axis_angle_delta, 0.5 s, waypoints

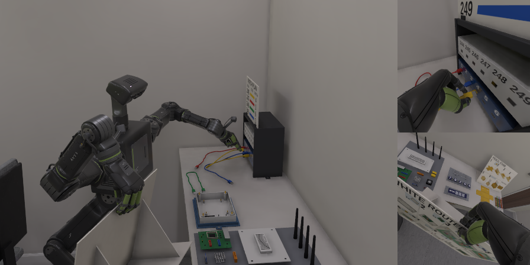R 320 -590 374, -27 1 -96, 96 0 -27, 0, tips 15 36 124, 22 49 125, 4 49 124, -12 48 122, -28 48 109. L 418 565 123, 59 10 -80, 19 -98 2, 2, tips 16 -34 124, 16 -58 125, 6 -45 63, -10 -43 56, -22 -42 51. Base. Camera 789 -1472 905, -27 91 -32, 96 28 -2

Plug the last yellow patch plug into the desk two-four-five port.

right position: 0.0 0.0 0.1; thumb: -0.1 2.3 -1.0; index: -0.2 -0.9 -0.4; middle: 0.0 -0.3 -0.1; ring: 0.1 -0.3 -0.1; little: 0.0 0.0 0.0
left position: -3.4 7.8 5.3; rotation: -0.06 0.01 1.00 11.9; gripper: 0.0; thumb: 0.1 -1.4 -0.5; index: 0.2 1.3 -0.5; middle: 0.0 0.0 0.0; ring: 0.0 0.1 0.0; little: 0.0 0.0 0.0
base: 0.0 0.0 0.0
